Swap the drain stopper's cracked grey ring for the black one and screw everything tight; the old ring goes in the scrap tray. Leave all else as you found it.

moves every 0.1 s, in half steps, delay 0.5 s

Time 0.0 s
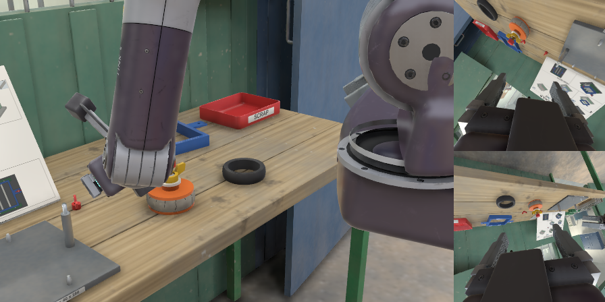C522 R557574486420559510482492402094e605471482 L461580425474543586420540455094e499490369

hold
R500504496498496496500 L494498501498496501500
R497512488499490492500 L484498503494490501500
R497524482496484486500 L476498504489484500500
R497534477495478478500 L467496503487478499500
R498536475495476474500 L466496502484474498500
R501536476495476474500 L469496498482472499500
R504534479496476471500 L477498492480474498500
R507532482498476470500 L486500488479476496500
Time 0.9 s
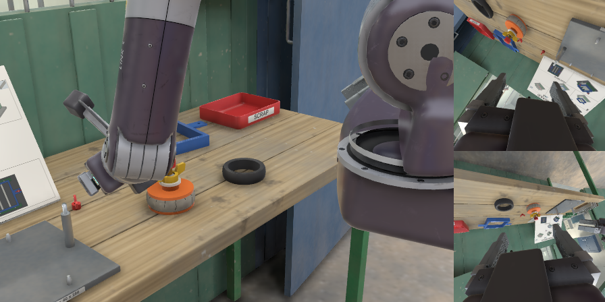C522 R556577484423564504488491401094e602471484 L458580425468547582423537448094e501488370

R509530485501478471500 L494502485478476494500
R509530490503480471500 L504502483477478492500e523478514
R510528493505480470500e470500500 L514504481477480488500e515472515
R510526498506480469500 L523506477477482486500
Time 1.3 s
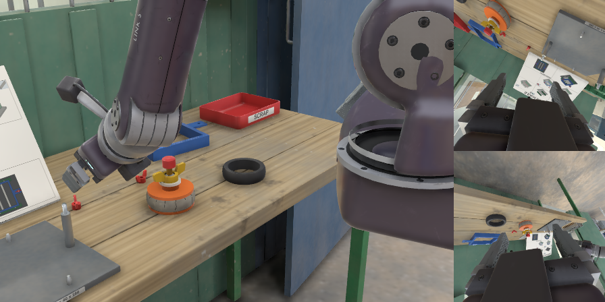C522 R556585480439578488505488401094e592471487 L451580425454558567436530429094e506484374

R507522501508480468500 L526506480479486487500
R508516503511480469500 L527506486486490487500
R508512508514482472500 L518504492492496491500
R503510512517484473500
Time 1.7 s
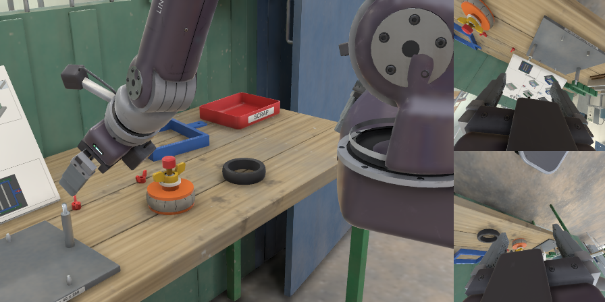C522 R558592478460590481518488402094e581472488 L452581422448571547451521415094e511478377

R493508518521484478500 L501498497
R482506529527484482500
R468500533530484489500 Le488490512
R453494533532484497500
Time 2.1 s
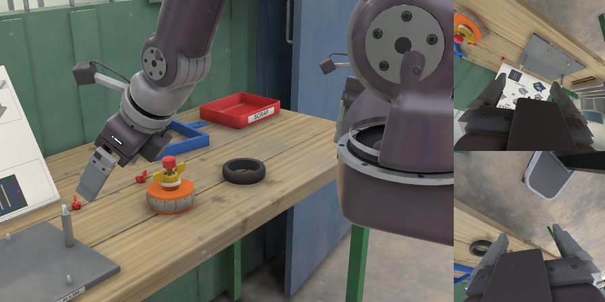C522 R559597479485598485530490405094e569471485 L457582419452581535459514410094e515476377

R439492530531486506500
R427488522530484513500
R423484513527484517500
R425484502521486519500 L502498499
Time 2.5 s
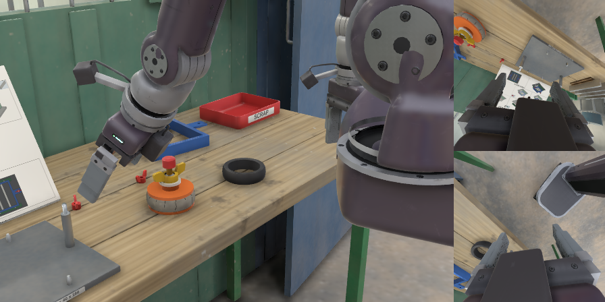C522 R555598485499600503541503409094e562472474 L457582419453581534459514410094e514475378

R423484494516484522500
R415482484511482526500
R407478470510480528500
R408474457506478530500
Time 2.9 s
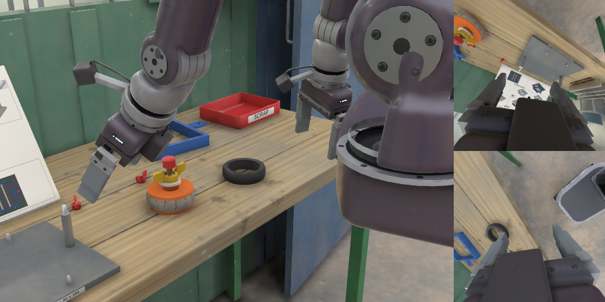C522 R539596490490596525550526417094e563476460 L457582419453581535459514410094e513475378

R411472444502478530500e489498479 Le502500499
R418472435497476529500
R423474426495474528500
R431474419493474525500
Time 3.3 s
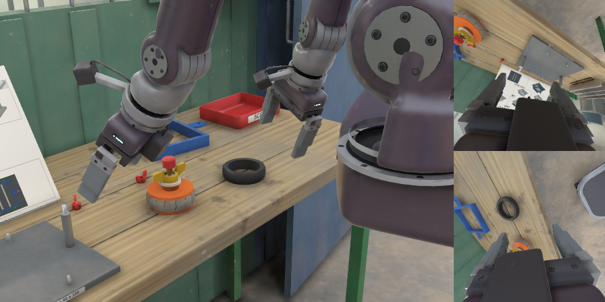C522 R520592486470590533553544428094e560476455 L457582419453581535459514410094e513475378

R438472416492474523500
R456478427491478519500
R473484446495480513500
R488492472512472503500
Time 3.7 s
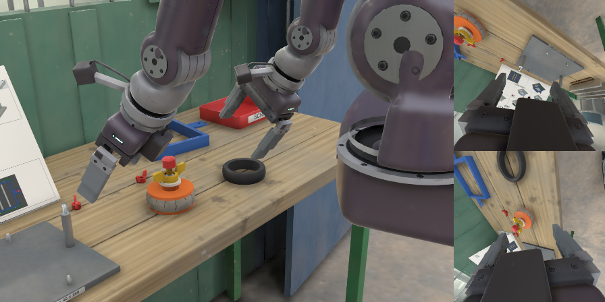C522 R501586472446580525554556438094e558476450 L457582419453581535459514410094e513475378

R499498492532460497500
R502500499551444491500
R503500501565430490500
R502498499570424490500
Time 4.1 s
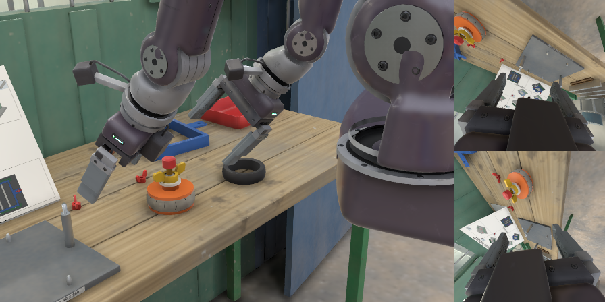C522 R490581457432572512556561444094e557476446 L457582419453581535459514410094e513475378

R502498499571424489500
R503498501571426489500
R502500499571424489500
R502500499571424489500
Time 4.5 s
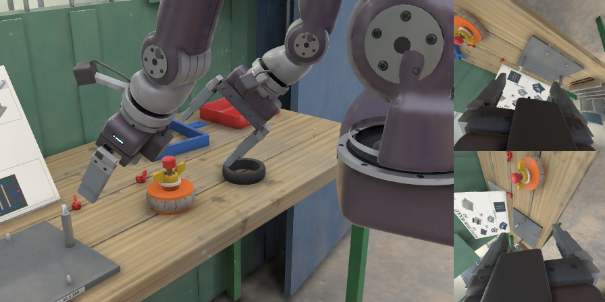C522 R490581456431572510571569487094e557477446 L457582419453581535459514410094e513475378

R502498499570426490500
R502498499559438490500
R502500499543456493500
R502500499523476497500
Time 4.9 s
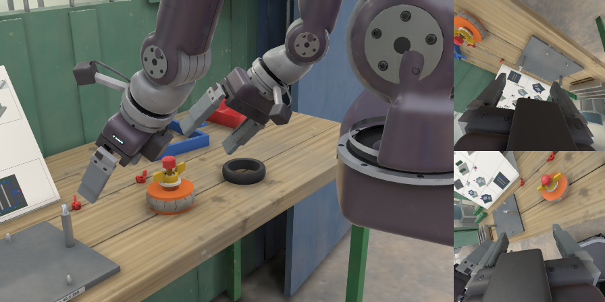C522 R490581456431572510556545570094e556476446 L457582419453581535459514410094e513475378

hold
hold
hold
hold
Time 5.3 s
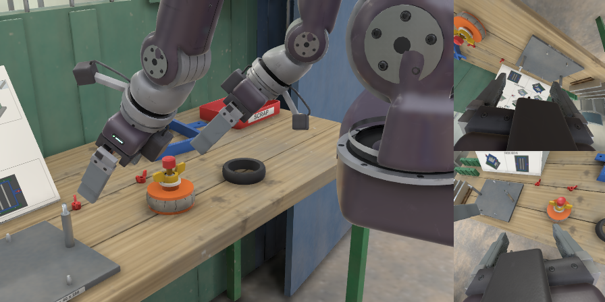C522 R490581456431572510517503598094e556476446 L457582419453581535459514410094e513475378

R502496499
L504498498
hold
hold
hold
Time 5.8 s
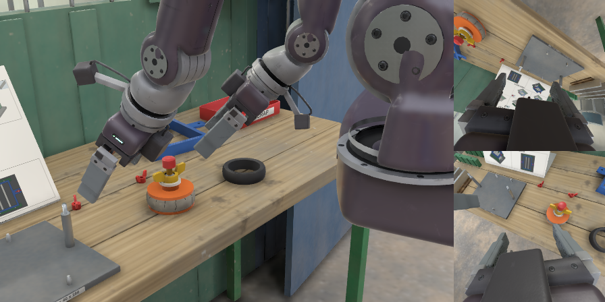C522 R490581456431572510514500599094e556476446 L457582419453581535459514410094e513475378

B500497500
B502488499
B504476497
R506500508 B505463495
B507453494
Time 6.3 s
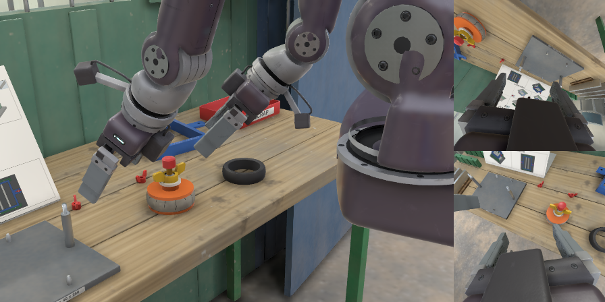C522 R490581456431572510514500599094e556476446 L458582419453581535459514410094e514475378

B508446494
B508441493
B509439492
L501498497 B509441493
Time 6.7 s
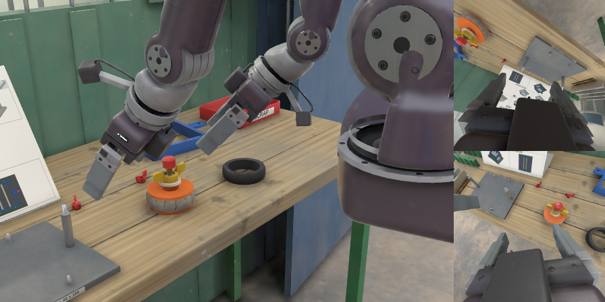C522 R492581462431572510515500599094e560476456 L460582425453581535458515410094e517475388

B508446494
B507452494
B505461495
B504471496
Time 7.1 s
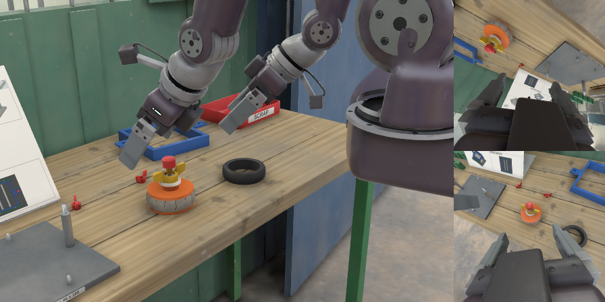C522 R502581489432572511517500599094e570476481 L469582452454581536456514411094e525475414

B502484498
R499498492502500499500
hold
hold
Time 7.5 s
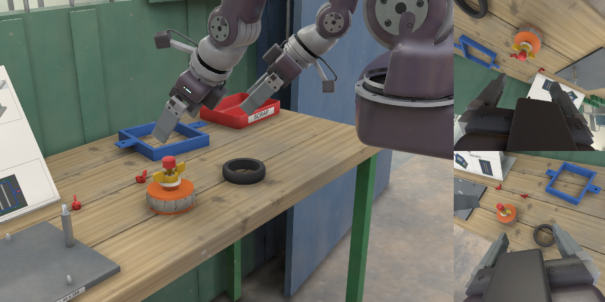C522 R512581513432572512519501598094e578476501 L478582477454581536455514412094e533475435

hold
hold
hold
hold
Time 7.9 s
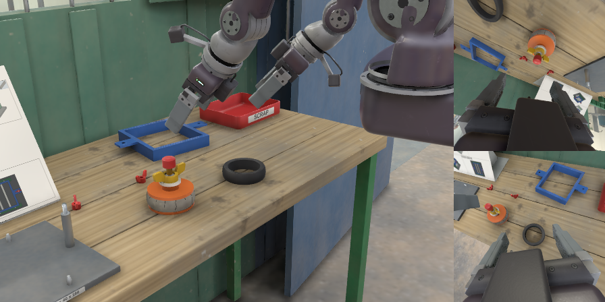C522 R515581518432572513519500598094e580476505 L480582483454581537454514412094e534475439

hold
R491508489501498502500e482508499 L497502499497500497497
R481522480501494502500e461518499 L494508502492500491488
R464540467500488504500e434534498 L487516505487498484500e469500524
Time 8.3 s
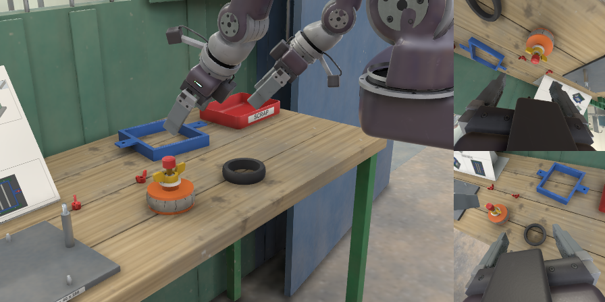C522 R515581518432572513519500598094e580476505 L480582483454581537454514412094e534475439

R452552458501484506500e430550493 L482520508482498479490
R458546463500488504500 L483520507486500482500
R476530473499492503500 L491512504491500489500
R484518478500494504500 L496504502494500492500
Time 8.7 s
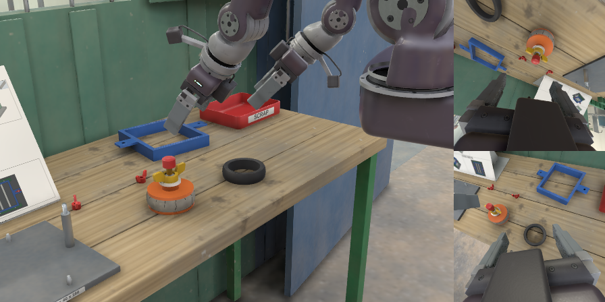C522 R514582517432572513519500598094e578476505 L480582483455582536454514412091e534475440

R487518479502494504500 L498504501494498492500
R483520481501494502500 L493504505492498491500
R480520483499494503500 L493508503492500491490
R475526478499494503500 L491512499490500491500
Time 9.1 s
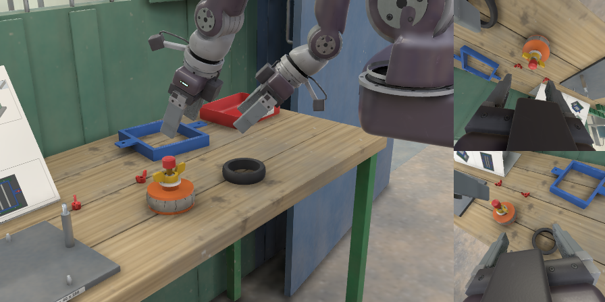C522 R504593509429570507509500600094e565487503 L476587485468591526457510410072e527477445

R472532471500492504500 L492514501490498487500
R470534469500492504500 L493512505489498485500
R467536468500492504500 L492512506487500484491
R459546459501490506500 L485516506485500480500
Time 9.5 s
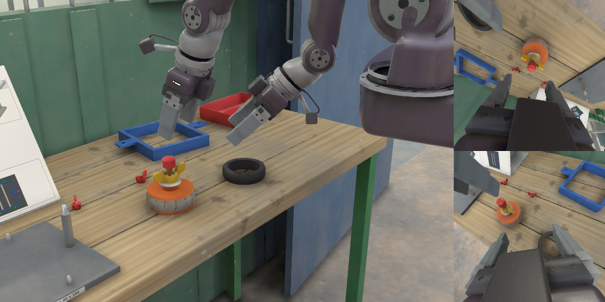C522 R501597505427568504505500600094e562491502 L475588485473594521458509410072e524478447

R453554455501488506500 L483520507482498479497
R460542463500490504500 L487516505486498482500
R476526473499494503500 L493508503491500489500
R492512486 L500500500496500495500
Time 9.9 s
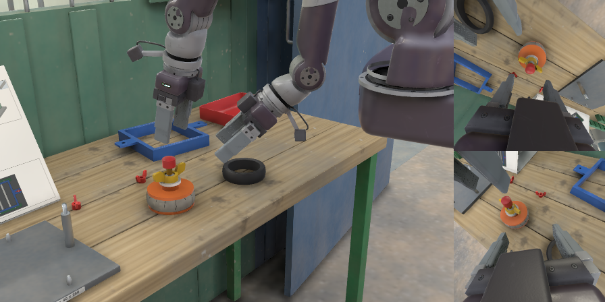C522 R494604499425566500500500600094e557499499 L473591486483598514459506409062e519482450

hold
hold
R503498501
hold
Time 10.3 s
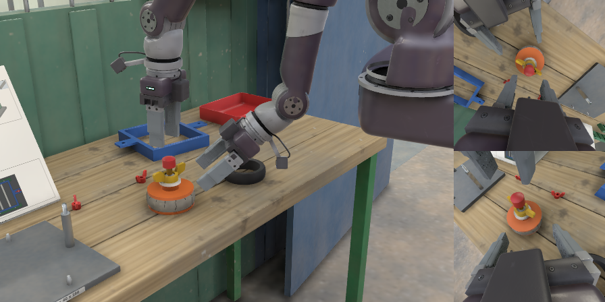C522 R483616490423563494492500600094e550514495 L469596487499600501460501408050e511491456

hold
hold
hold
hold
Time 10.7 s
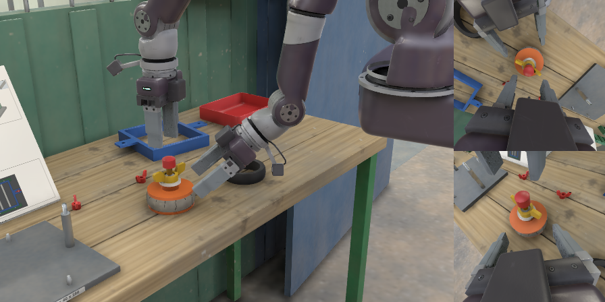C522 R483616489423563494492500600094e550515494 L469596487500600500460500408050e510491456

hold
R503496501 L501498502
hold
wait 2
L506506498500500500497
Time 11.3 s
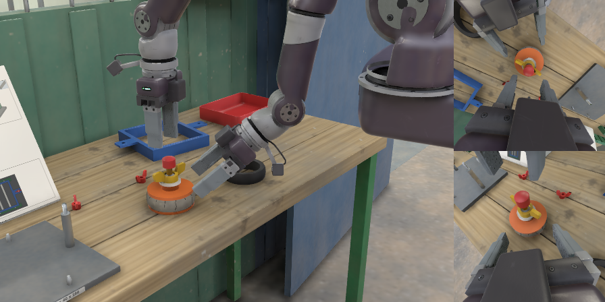C522 R483616489423563494492500600094e550515494 L469596487500600500460500408050e510491456

R500500500 L508516499500500500494
R497506499 L511528500
R493512499 L511538500
R487522499500498500500 L510540498
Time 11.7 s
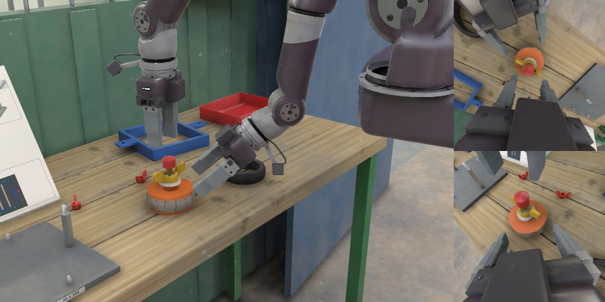C522 R483616489423563494492500600094e550514495 L469596488500600500460500408050e510491457

R480528498 L506536499
R480528498 L504524500
R482520499501500502500 L503512501501500502460
R488512498 L502504499501500502460
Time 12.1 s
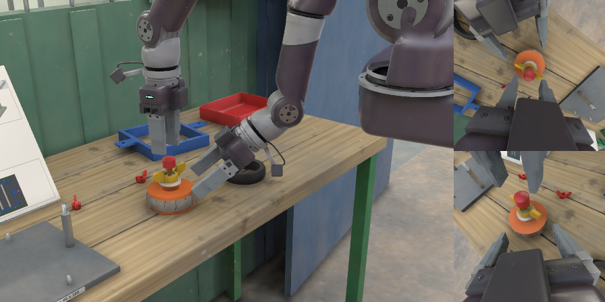C522 R482618489423563494492500600094e550516494 L471602487501600500461500408044e510495458

R495504498 L504500498500500500464
R497498499
hold
R503498501
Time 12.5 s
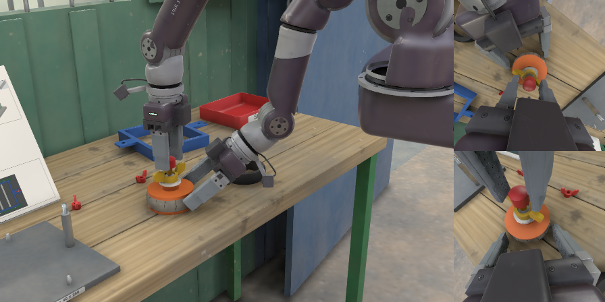C522 R477624488423563493491500600094e548522495 L471608487500600500461500408044e509498459

R503498501500500500485
hold
hold
hold
hold
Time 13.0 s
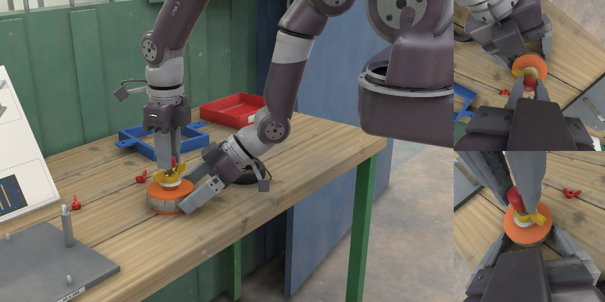C522 R476625488422563493491500600094e547525494 L471608487500600500461500408026e509499459

hold
R500502500 L504498498500454500500
R500504500 L504498498500408500500
R500506500 L504498500499392498500
L503500501501392497500
L504498500502390499500
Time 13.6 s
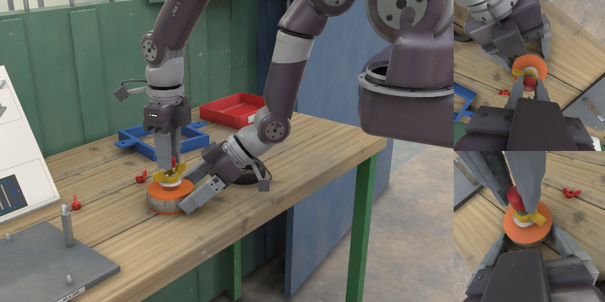C522 R476625488422563493491500600092e547525494 L471608487500600500461500408026e509499459

L504498500502390499500
L503500501502390499500
L503500501502390499500
L503498501503390501500
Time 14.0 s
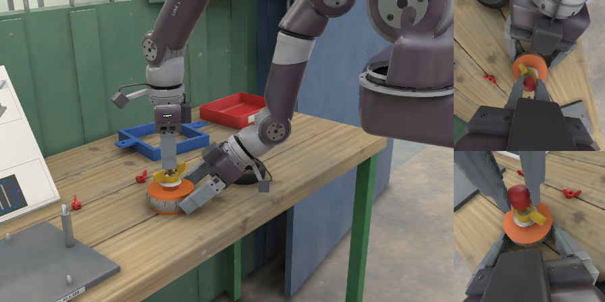C522 R476625488422562493491500600092e547525495 L471608487500600500534500406026e509499459

L503498501502392499500
L503500501502392499500
L503498501503392501500
L503498501502390499500
